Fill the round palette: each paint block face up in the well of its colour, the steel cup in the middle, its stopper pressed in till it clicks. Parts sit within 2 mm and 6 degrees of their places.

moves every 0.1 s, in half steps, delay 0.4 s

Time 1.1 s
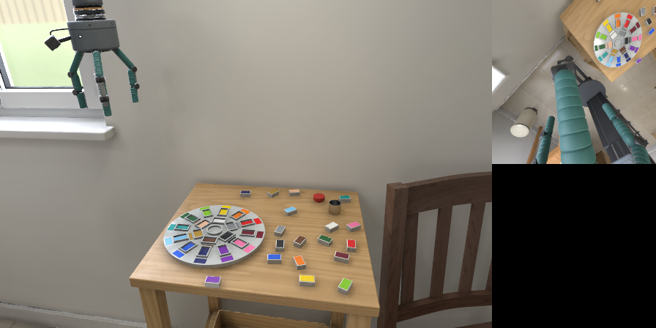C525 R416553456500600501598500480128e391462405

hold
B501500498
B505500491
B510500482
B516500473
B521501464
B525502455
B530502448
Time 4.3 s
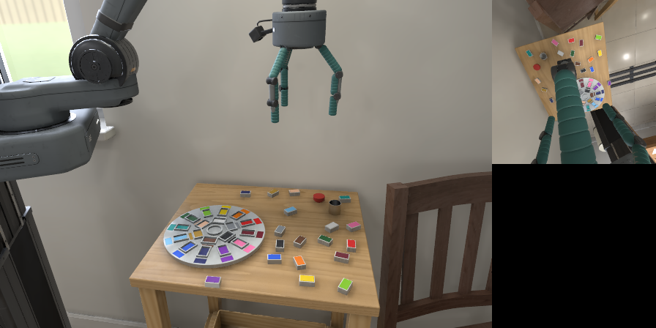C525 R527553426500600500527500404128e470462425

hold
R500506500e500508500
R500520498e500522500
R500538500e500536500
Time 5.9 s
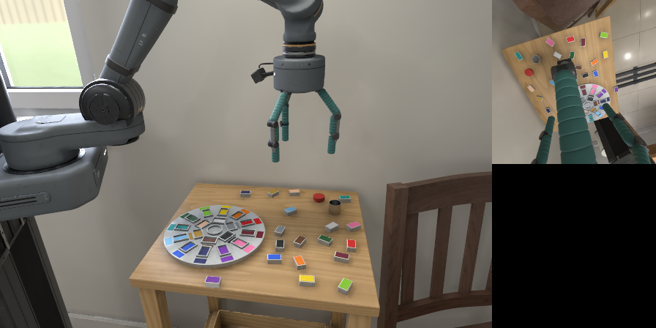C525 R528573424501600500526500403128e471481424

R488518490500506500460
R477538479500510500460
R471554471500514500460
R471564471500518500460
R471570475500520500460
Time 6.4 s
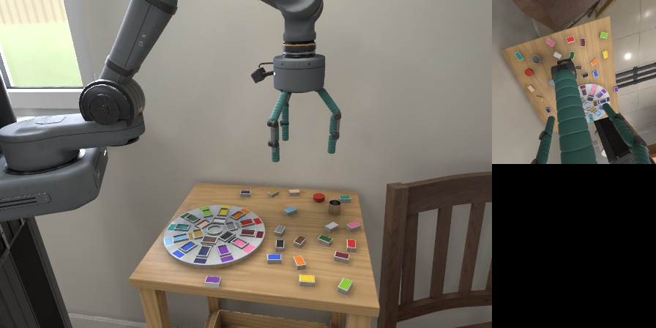C525 R528573424501600500526500403128e470482424

R475570477500520500460
R479572479500520500460
R481574483500520500460
R486572488500520500460
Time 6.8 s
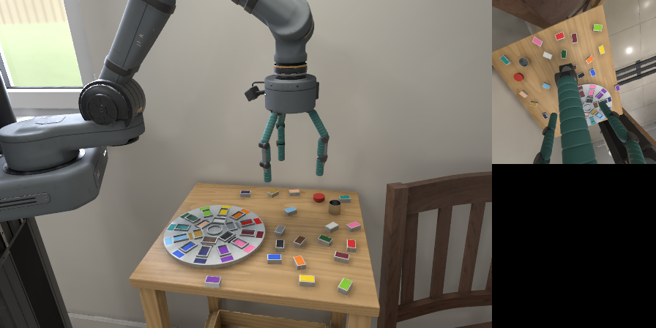C525 R522584419500600500516500401109e470482422

R490568492500520500460
R494552496498518500500
R498536498498514500500
R500522500500508500500
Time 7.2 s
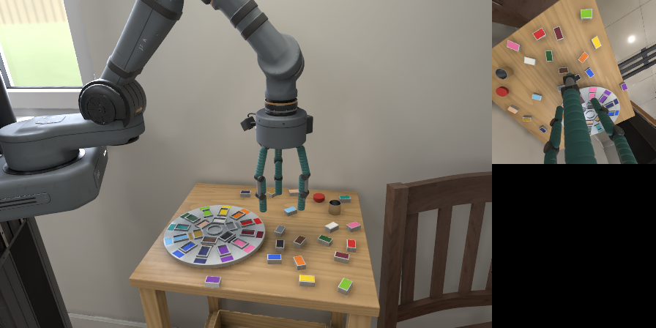C525 R518600414500600500501500400073e475485419

R500512500
R500508498
hold
R500502500
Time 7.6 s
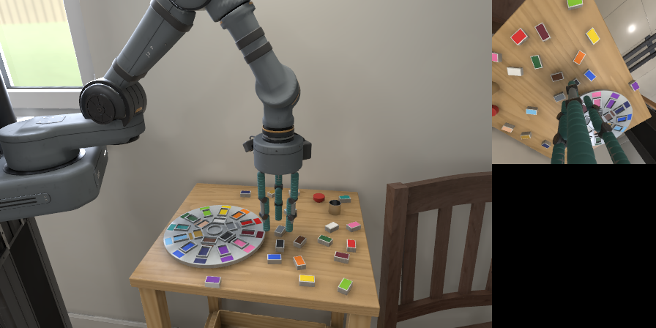C525 R516612413500600500487500401037e481491418

hold
hold
R504504496
R506508494
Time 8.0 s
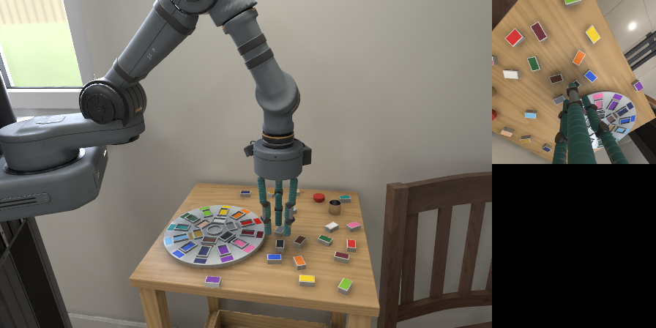C525 R516614413500600500486500401033e482492418

R504512494
R504516496
R502524498
R500530500
R500528500
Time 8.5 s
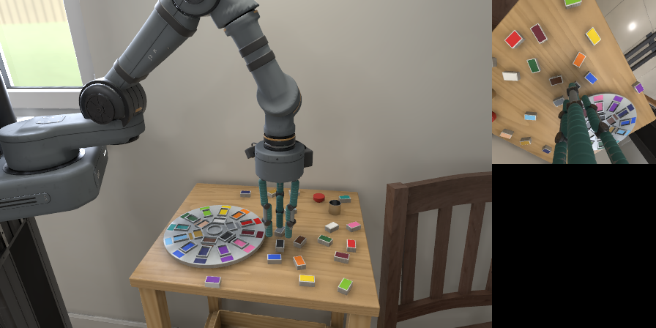C525 R517615412500600500486500401033e483493417

R500524500500500500487
R500514500
hold
R500500500
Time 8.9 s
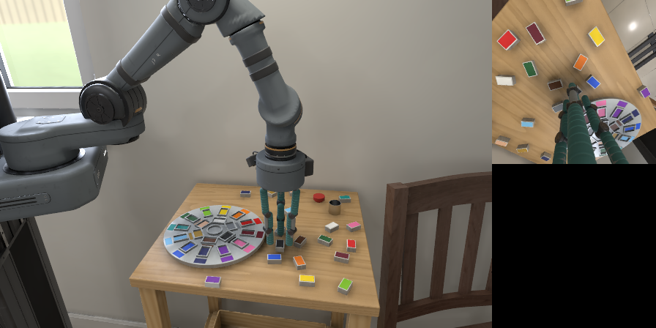C525 R517620411500600500486500401033e486496417

hold
hold
R498486500500500500496
R494468500500502500500
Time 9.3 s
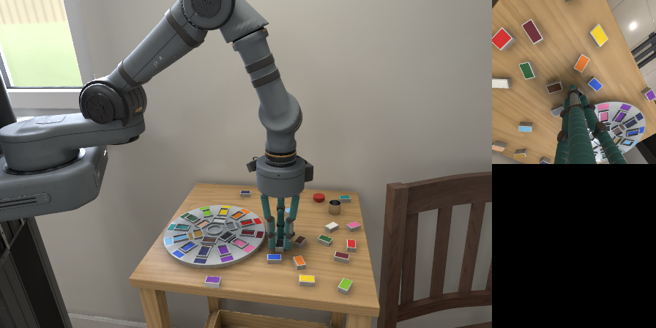C525 R517623411500600500486500401024e487498416

R478452505500514500500
R460446509500526500500
R442454514500532500500
R432468518500532502500
R426484518500532502500
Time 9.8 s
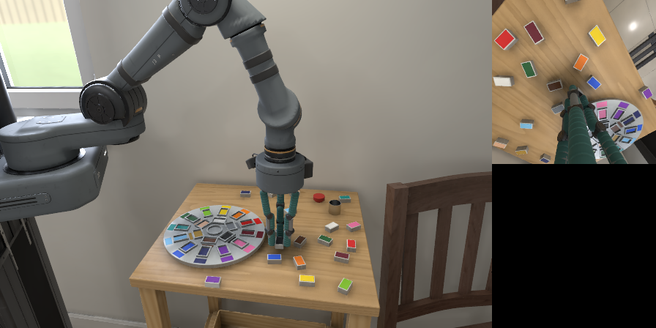C525 R517621411500600500486500401023e485496417

R424494518500532502500
R426504518500532502500
R432512516500532502500
R452518511500530502500e486506514
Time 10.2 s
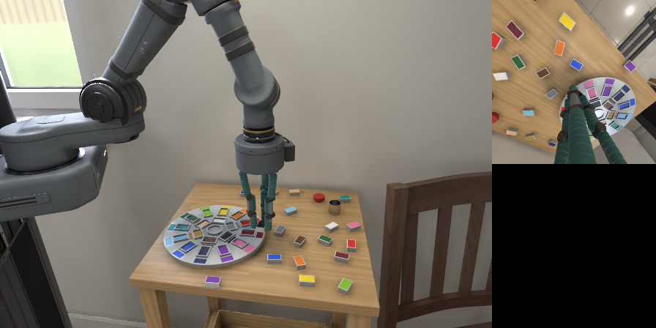C525 R506610414501600500465501406023e474486420

R474520507500524502500
R488518504498514502500
R498514500
R500508500e502508504
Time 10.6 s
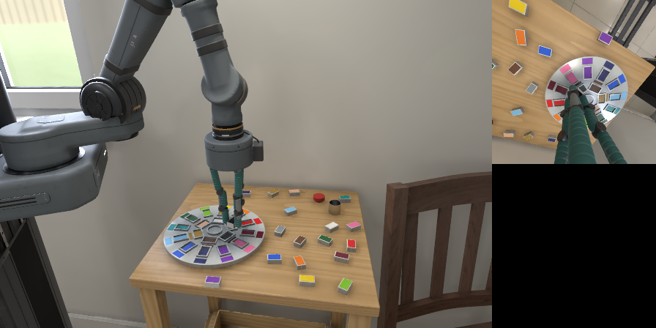C525 R490610418501600500443501418023e467482423

R500504500e496506504
R500502500
hold
hold
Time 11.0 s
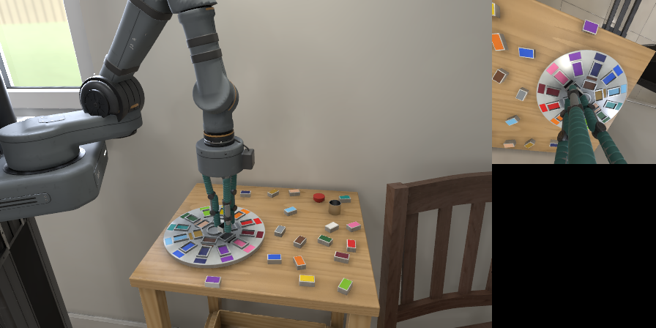C525 R486614419500600500434500425023e468484424

hold
R502510500
R504520500
R504522500e512518500
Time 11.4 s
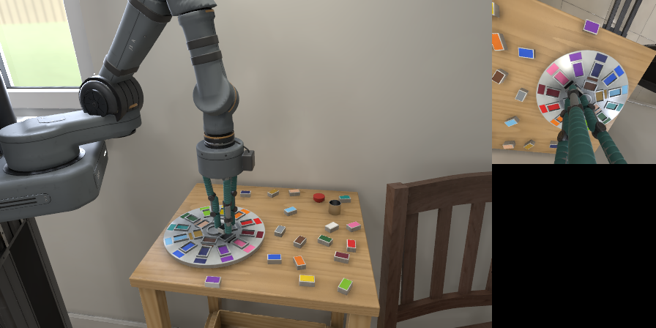C525 R487615418500600500434500425023e467485425

R500518500500500500510e508514500
R498510500500500500506e500510502
Re500502500
hold
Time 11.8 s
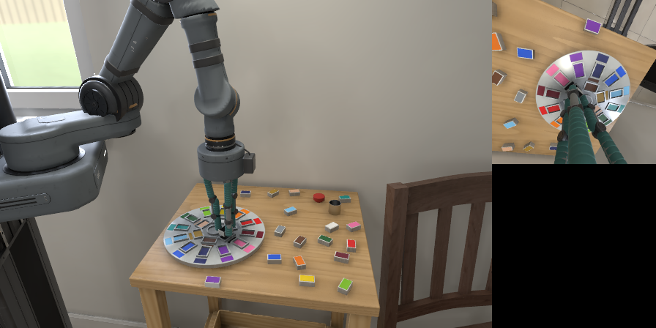C525 R487616418500600500434500425023e469487424

hold
hold
hold
R502484500
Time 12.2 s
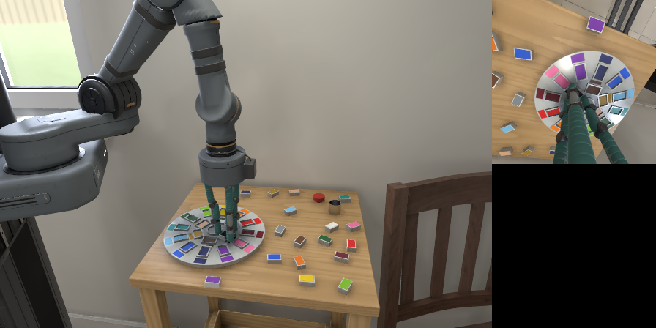C525 R487619418500600500434500425029e470489424

R508470502
R528464505500494500500
R550468511500488500505
R566478514500486500500
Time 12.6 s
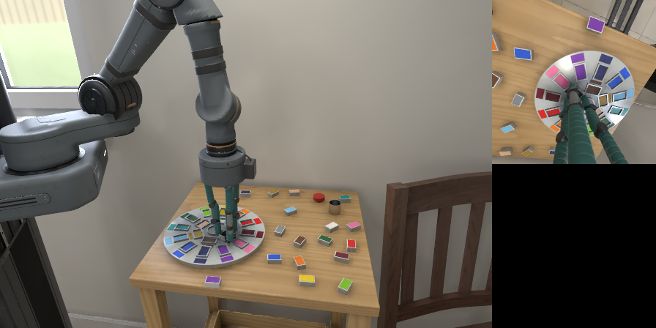C525 R487620418500600500434500425029e470489424

R572490516500486500500
R574498516500486500500
R572506514502486500500
R570514514502486498500
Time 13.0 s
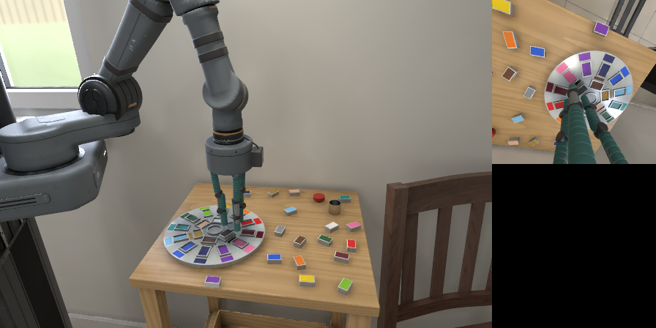C525 R493613420500600500438500422030e468486427

R564520514500486498500
R544522509500486498500
R524522505500488498500
R510518502
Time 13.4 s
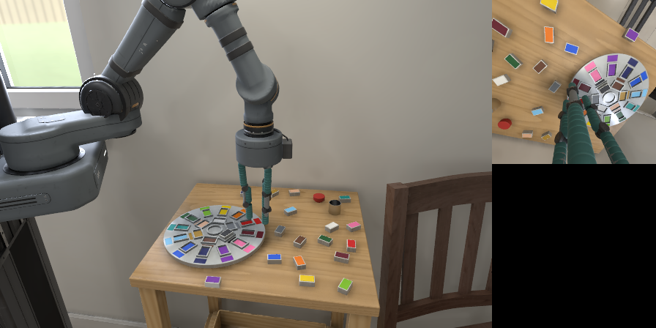C525 R508612423499600500446499416034e475490429

R502514500
R500508500
R498504500
R500502500
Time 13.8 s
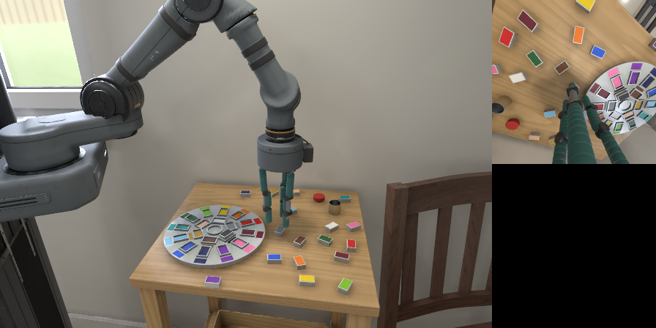C525 R518616425499600500455499411034e482496429

hold
hold
hold
R500516500
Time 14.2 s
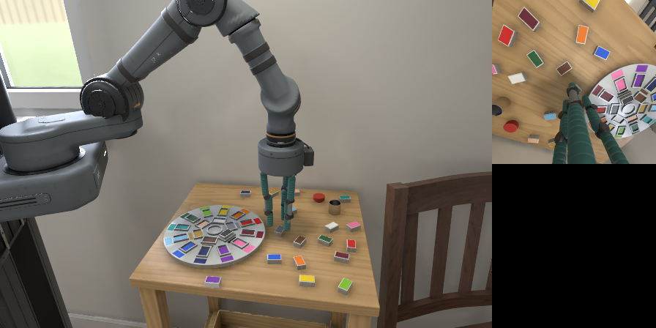C525 R519618425500600500455500411034e483497429

R500530500502500500486
R500526502
R500510500
R500502500
hold
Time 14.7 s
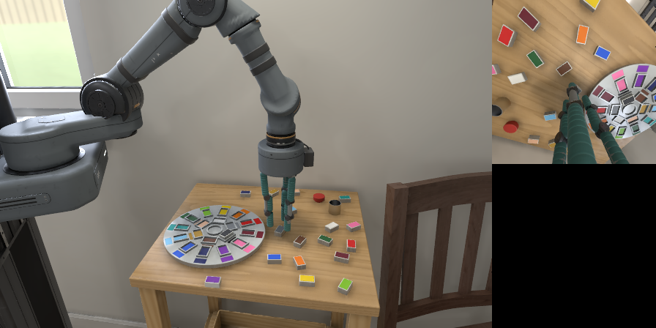C525 R519619425500600500455500411034e484498429

hold
R500500500500500500496
hold
hold
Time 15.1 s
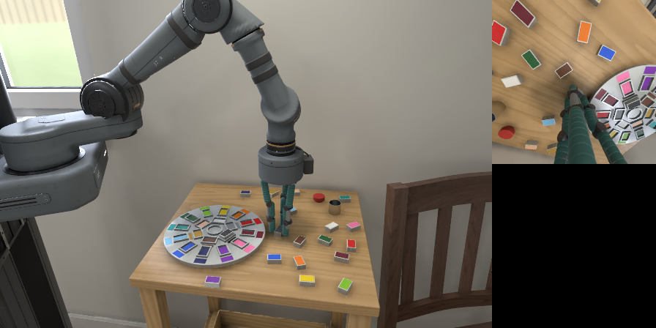C525 R519623426500600501455500411024e485500429

hold
R500484500
R496468500500496500500
R482460503500484500500
R468458503500472500500
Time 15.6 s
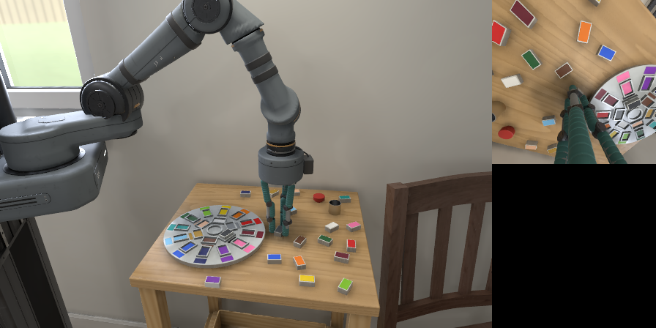C525 R519623426500600501455500411023e485500429

R456464503500466502500
R450474505500464502500
R446484506500464502500
R442490506500464502500
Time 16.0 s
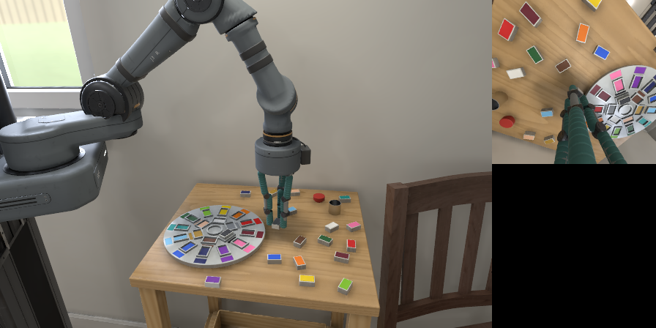C525 R516616426501600500463501407023e482496429

R442494506500464502500
R442500508500464500500
R442508508500464500500
R444514506500464502500
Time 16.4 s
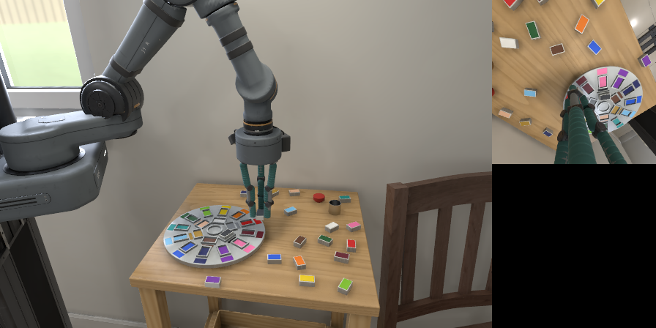C525 R505611427500600500488500401023e474488430

R460516503500468502500
R478520503500472502500e504510504
R490518500500484502500
R496514500498494500500
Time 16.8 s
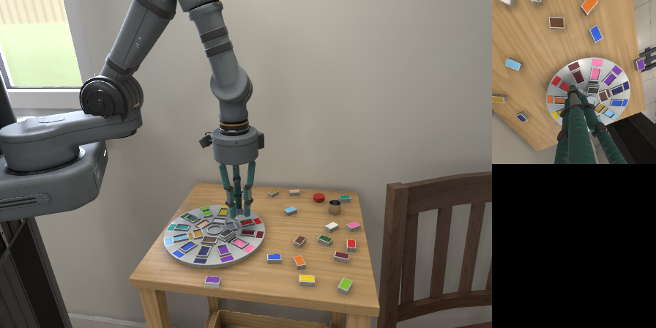C525 R493612428501600500516500401023e468484431

R500508500
R500504500
R500502500
hold
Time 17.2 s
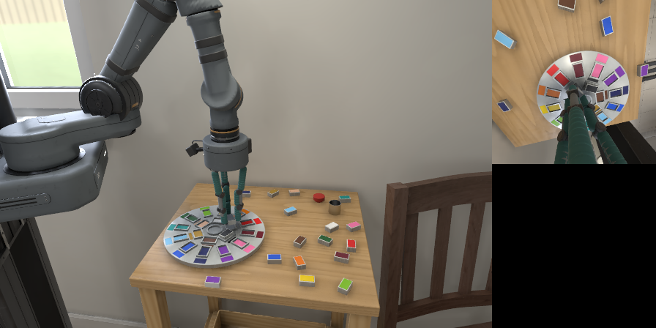C525 R488615428500600500532501405023e469486431

hold
hold
R500504500
R500508502502502500500e502508500
R500514502e500510502
